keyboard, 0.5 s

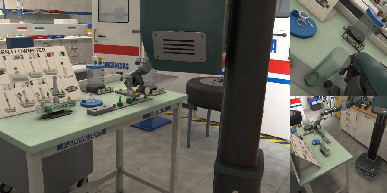R -48 344 1425, 0 100 0, -80 0 59, 16, tips 17 25 107, 17 69 108, 6 44 74, -9 40 66, -21 39 60. Base. Camera 395, 1 25 97, 100 -2 0

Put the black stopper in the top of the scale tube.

> a1 f4 s1 q1
